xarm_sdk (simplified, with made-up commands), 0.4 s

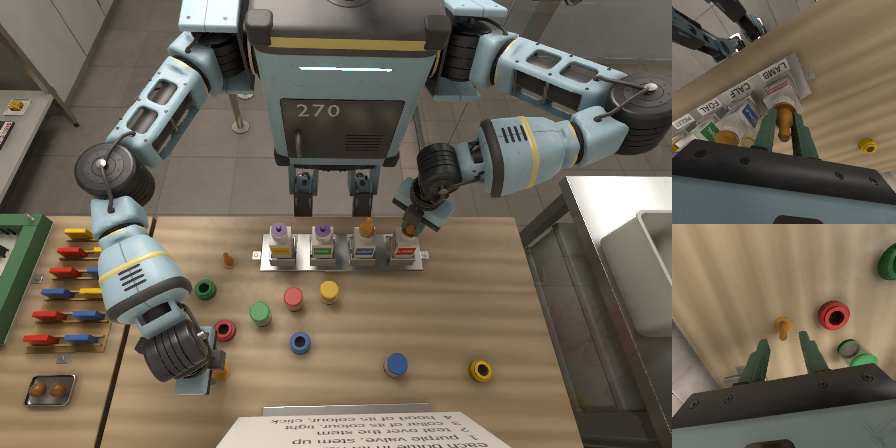R 579 -267 79, 0 -1 -100, -100 0 0, 42. L 301 159 163, 0 0 -100, 65 76 1, 22. Base. Camera 678 -50 863, -48 5 -88, 2 100 4
right.set_servo_cartesian([579.2, -267.3, 78.7, 179.8, -0.3, -90.2])
right.set_gripper_position(321)
left.set_servo_cartesian([301.4, 159.2, 163.2, 179.7, 0.0, 139.8])
left.set_gripper_position(166)
base.move(0.0, 0.0, 0.0)

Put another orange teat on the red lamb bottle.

right.set_servo_cartesian([579.4, -267.0, 78.8, 179.8, -0.3, -90.2])
right.set_gripper_position(325)
left.set_servo_cartesian([301.3, 159.2, 163.4, 179.7, 0.0, 139.8])
left.set_gripper_position(251)
